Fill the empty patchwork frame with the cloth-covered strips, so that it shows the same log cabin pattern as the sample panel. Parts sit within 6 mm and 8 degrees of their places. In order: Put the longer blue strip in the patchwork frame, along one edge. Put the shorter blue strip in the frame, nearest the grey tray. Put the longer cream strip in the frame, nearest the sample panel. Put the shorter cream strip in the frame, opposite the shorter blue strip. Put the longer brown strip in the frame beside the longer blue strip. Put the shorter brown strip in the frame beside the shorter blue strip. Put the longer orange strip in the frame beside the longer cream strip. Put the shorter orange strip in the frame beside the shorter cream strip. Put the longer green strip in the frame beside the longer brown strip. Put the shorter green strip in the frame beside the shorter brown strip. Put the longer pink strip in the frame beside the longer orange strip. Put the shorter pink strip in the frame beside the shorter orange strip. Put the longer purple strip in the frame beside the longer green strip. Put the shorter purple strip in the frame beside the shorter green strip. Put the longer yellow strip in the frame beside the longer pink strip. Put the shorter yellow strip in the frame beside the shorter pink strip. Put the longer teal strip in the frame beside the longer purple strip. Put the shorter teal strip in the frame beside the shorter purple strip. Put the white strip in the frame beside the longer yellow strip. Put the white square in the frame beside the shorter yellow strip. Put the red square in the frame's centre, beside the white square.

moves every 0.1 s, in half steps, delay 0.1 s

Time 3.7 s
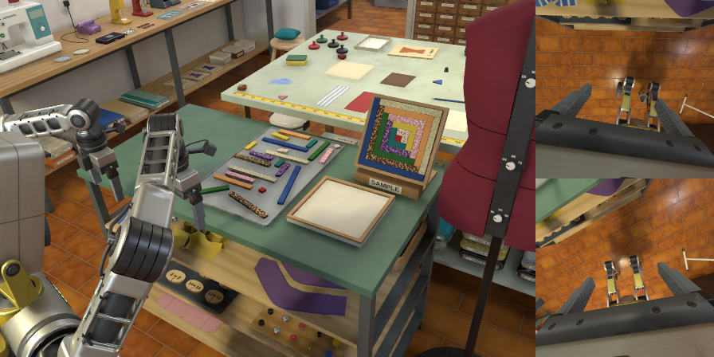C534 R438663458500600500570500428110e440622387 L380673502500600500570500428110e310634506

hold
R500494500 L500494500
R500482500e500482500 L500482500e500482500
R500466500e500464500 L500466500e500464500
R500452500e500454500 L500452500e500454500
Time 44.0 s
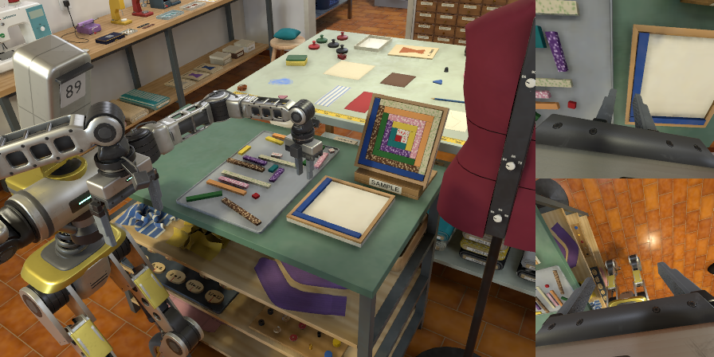C534 R423643427500600500444500417110e354602411 L508710562500600500570500429029e445662594

L442498531500538500500
L440496531500538500500
L442496533500540500500e447522530
L442498533500540502500e447528528
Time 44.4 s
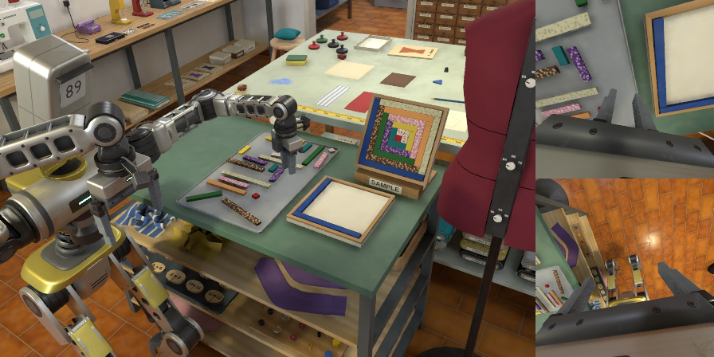C534 R423643427500600500444500417110e354602411 L495710569501600500548499412029e434665602

L442498533500538502500e447524526
L442496531500538502500
L440498533502540502500
L442498533500540500500e441504519
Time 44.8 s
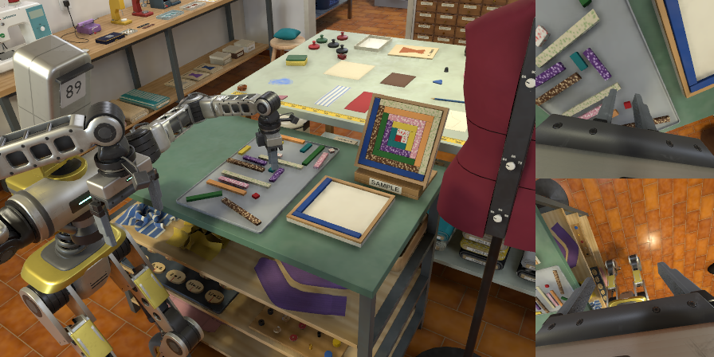C534 R423643427500600500444500417110e354602411 L483709576500600500520500402029e422670608

L442498533500538500500e435494519
L442496531500538502500e435482517
L442496531500540502500e431474515
L442496531500540500500e429468511
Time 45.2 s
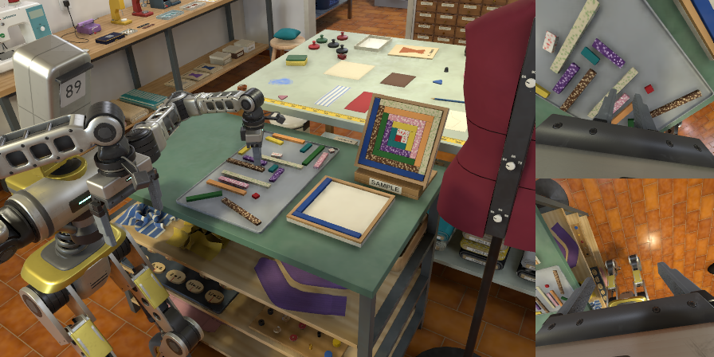C534 R423643427500600500444500417110e354602411 L470708583500600500491500400029e408669612

L442496533500540500500e428474507
L442496533500538500500e426474501
L442496533500538500500e428482497
L447498530500536500500
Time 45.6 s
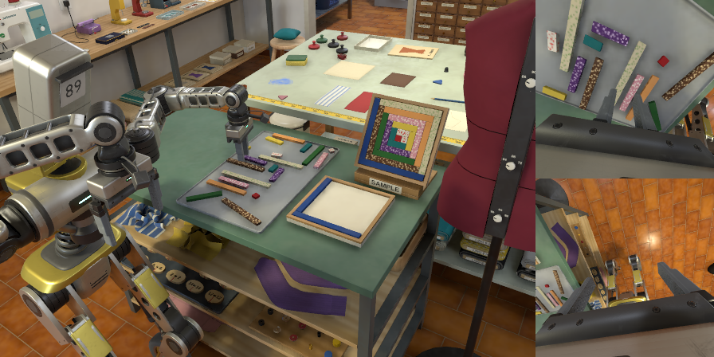C534 R423643427500600500444500417110e354602411 L458707590500600500463500407029e393663614

L459498522500528502500
L473498515500518502500
hold
L498500502500502500500
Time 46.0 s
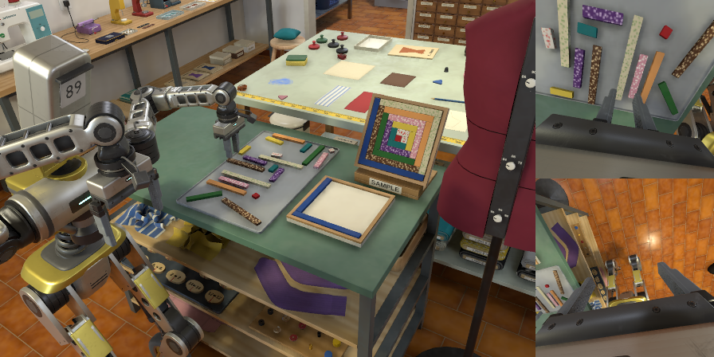C534 R423643427500600500444500417110e354602411 L450707594500600500447500415029e382663613

hold
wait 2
L516532491500500500497
L535564484
L543578480e548510506
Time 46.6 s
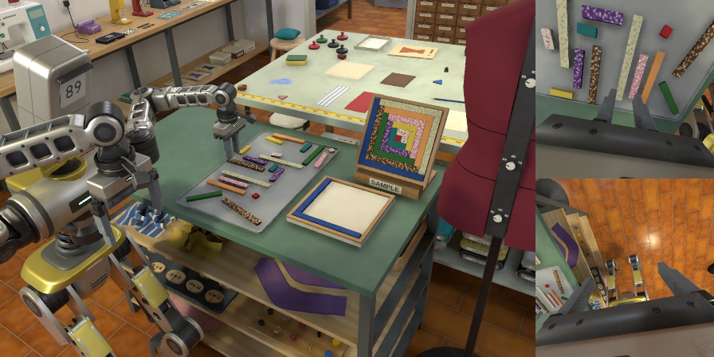C534 R423643427500600500444500417110e354602411 L451709594500600500447500415027e383663613

Re500500500 L539574482e546514504
L525566487
L508554496500502498500
L500534500
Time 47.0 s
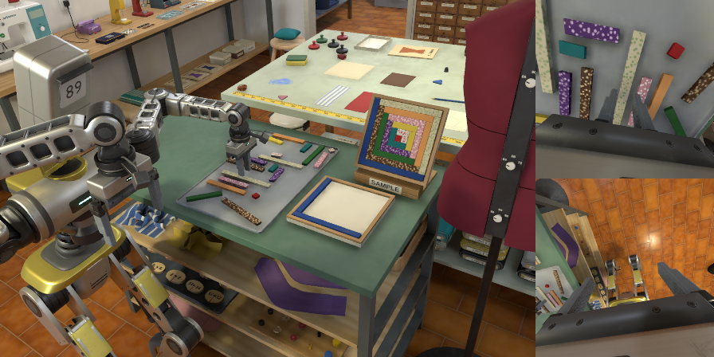C534 R423643427500600500444500417110e354602411 L459725590500600500446500416026e392665614

L500514500500500500500
hold
hold
L500500500500500500474
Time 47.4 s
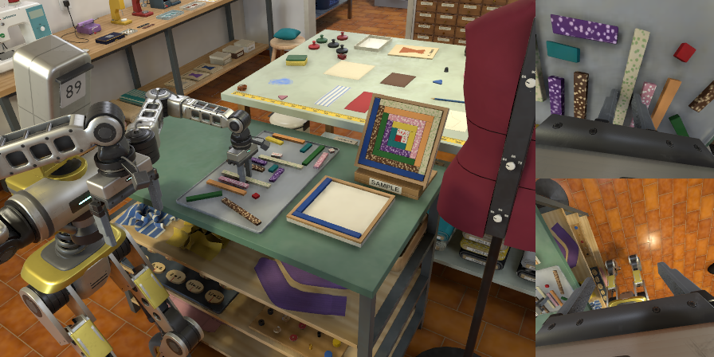C534 R423643427500600500444500417110e354602411 L459730590500600500446500416026e392665614

hold
hold
hold
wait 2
L500484500
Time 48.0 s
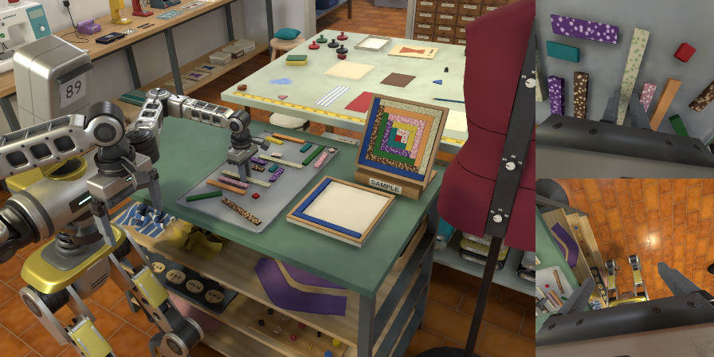C534 R423643427500600500444500417110e354602411 L459730590500600500446500416018e392665614

L502466500
L510452496
L526446493e524502501
L549444486e552504500
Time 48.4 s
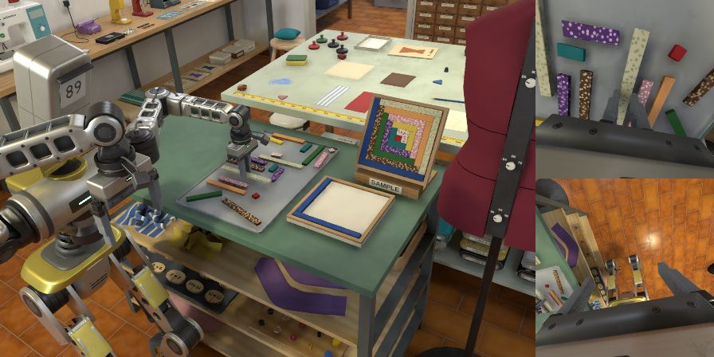C534 R423643427500600500444500417110e354602411 L460724590500600500446500416018e392664614

L567448481
L581466476
L593484474
L597496472500502498500
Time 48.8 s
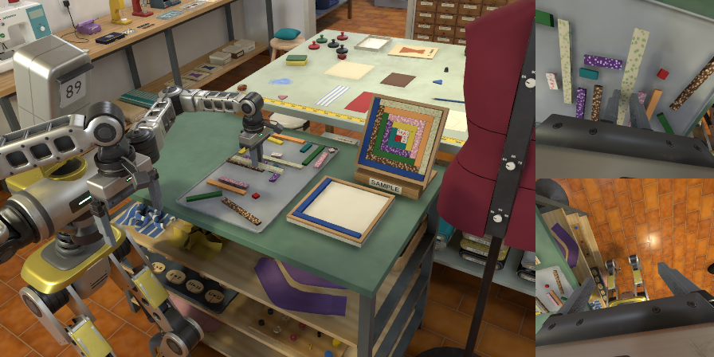C534 R423643427500600500444500417110e354602411 L473713586499600500446499416018e407664613

L597498472
L597496472
L599496473
L599496475
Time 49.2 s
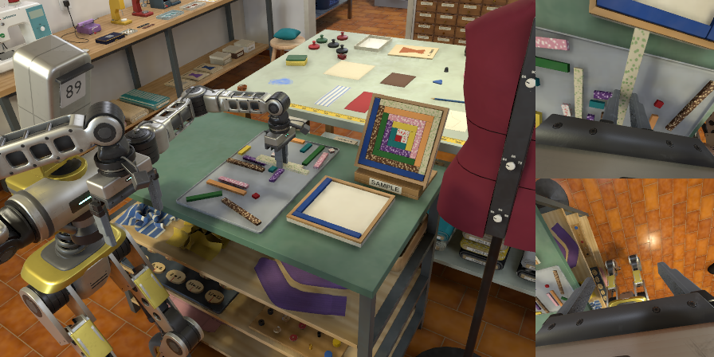C534 R423643427500600500444500417110e354602411 L494712580500600499445499416018e427663606

L599496475
L599496473502502498500
L595498474
Re500500498 L581498480e566492425
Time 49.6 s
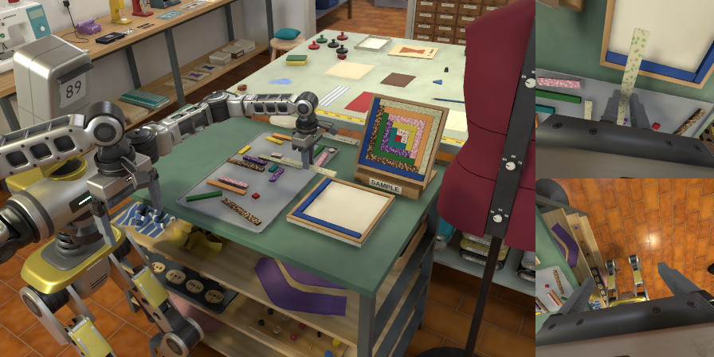C534 R423643427500600500444500417110e354602411 L515712574499600499445499417018e446664593

L561498487500500498500
L534496494
hold
hold
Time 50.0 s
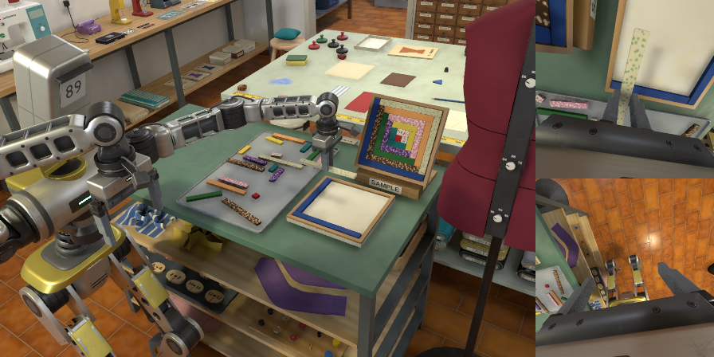C534 R423643427500600500444500417110e354602411 L528711571499600499445499417018e457663580

hold
hold
B509500500
B525500500
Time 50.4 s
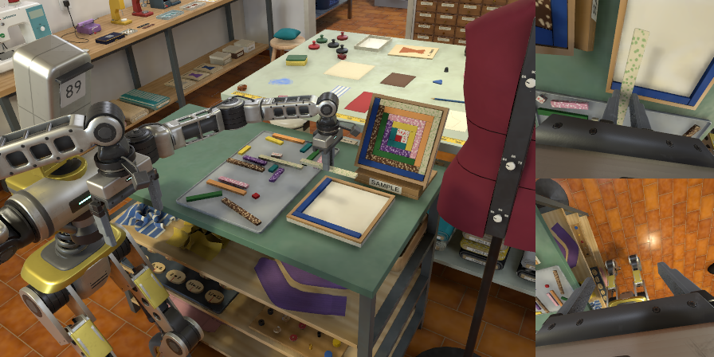C534 R423643427500600500444500417110e354602411 L528711571500600500445500417018e457663580

B541500500
B549500500
B548500501
B538500501
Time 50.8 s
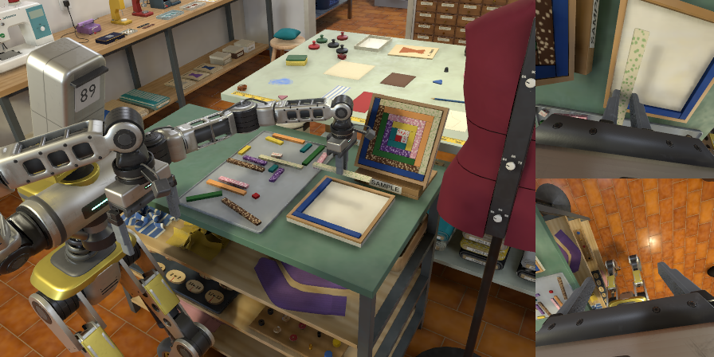C534 R435643419500600500444500417110e366602403 L540711563500600500445500417018e469663572

B522500500
hold
hold
hold
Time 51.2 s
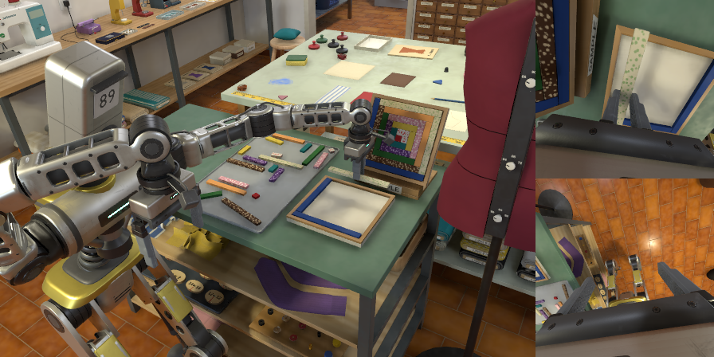C534 R445643413500600500444500417110e376602396 L550711557500600500445500417018e478663565

hold
hold
hold
L498500500
hold
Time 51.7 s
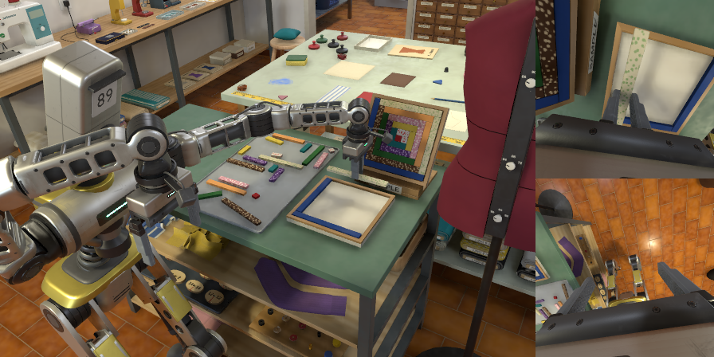C534 R444643413500600500444500417110e375602397 L549711557500600500445500417018e478663566

L498500500
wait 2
L512538509510500490500
L519574517517500481500
L513574515511500482500
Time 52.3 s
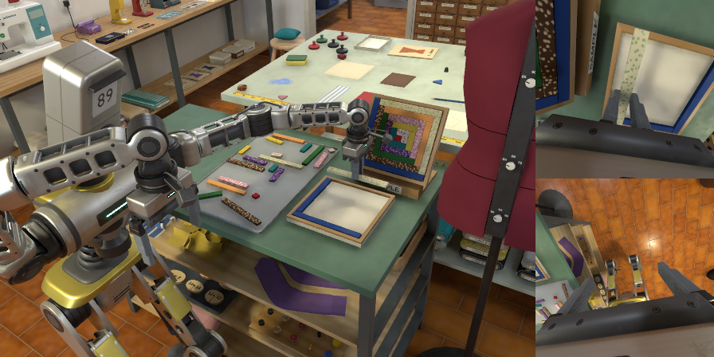C534 R444643413500600500444500417110e375602397 L550714558503600503445504417018e477664567

L504546506502500490500
L498520502498500496500
L494508504
L496508504502500504500
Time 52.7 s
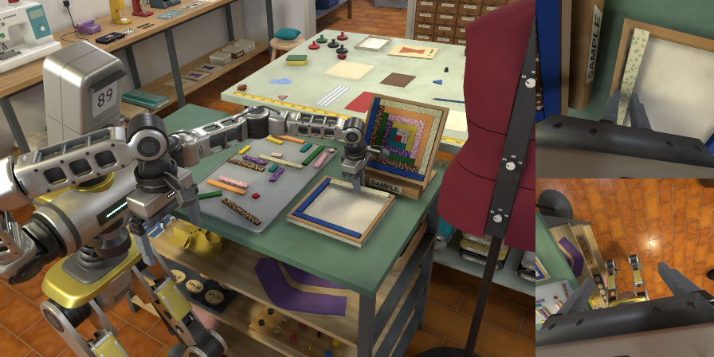C534 R444643413500600500444500417110e375602397 L551725560511599507445512417018e475667570

L498510502506500508500
L500508500506500508500
hold
L500500500
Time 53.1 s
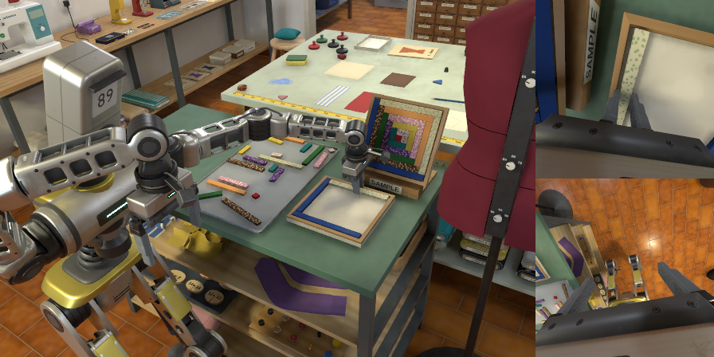C534 R444643413500600500444500417110e375602397 L551727560507599510445512417018e476667568

hold
hold
L500500500500500500511
hold
hold
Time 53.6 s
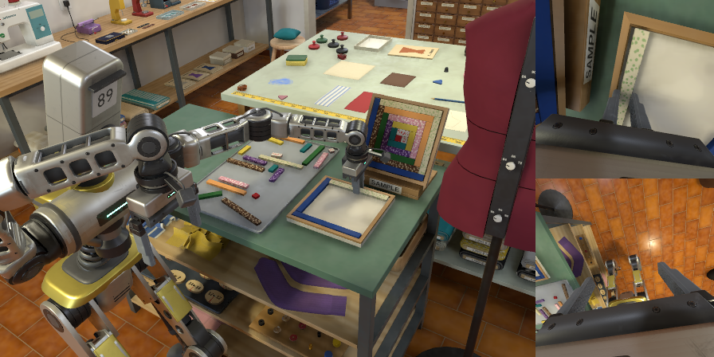C534 R444643413500600500444500417110e375602397 L551727560507599510445512417023e476667568

hold
L504500504
L507500512
L509500512
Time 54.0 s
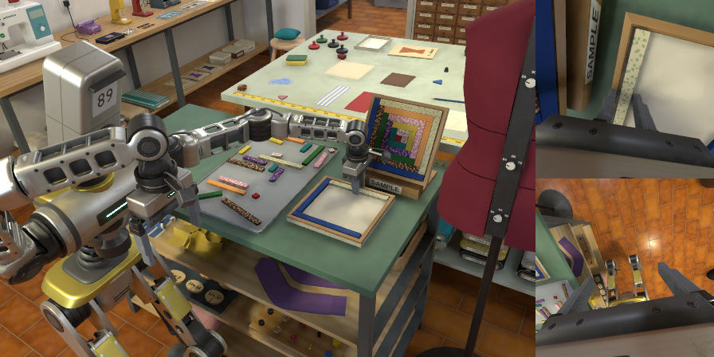C534 R444643413500600500444500417110e375602397 L551727561507599510445512417029e476667568

hold
hold
hold
L498498498
L496494496498498502500
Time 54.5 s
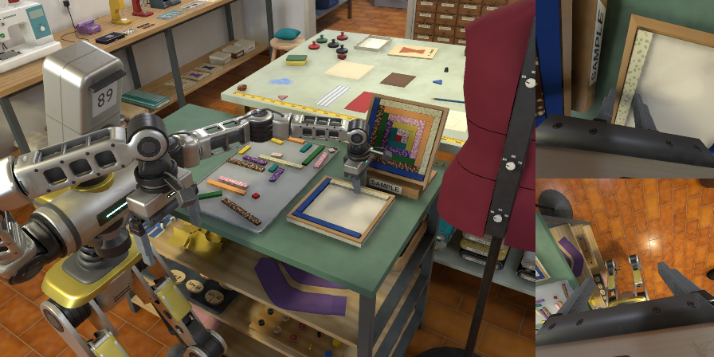C534 R444643413500600500444500417110e375602397 L552727562507599510445512417029e477667567

L496482494490498508500
L494468494481500513500
L486456503484502509500
L475448517494500504500
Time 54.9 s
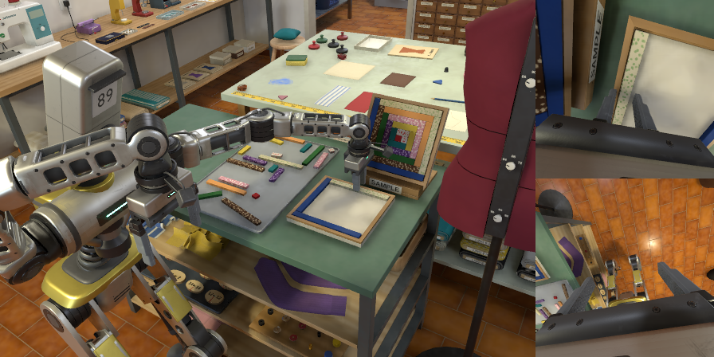C534 R444643413500600500444500417110e375602397 L551723561502600503445503416029e478667565

L458448534
L444456545
L429476559
L421494566
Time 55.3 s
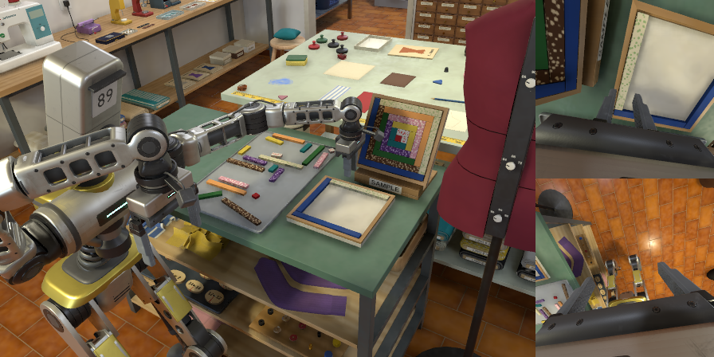C534 R444643413500600500444500417110e375602397 L543713567501600500445500416029e471664574

L417504568
L417506568498498502500
Re502500500 L417504568e416502550
L417504570e416506542
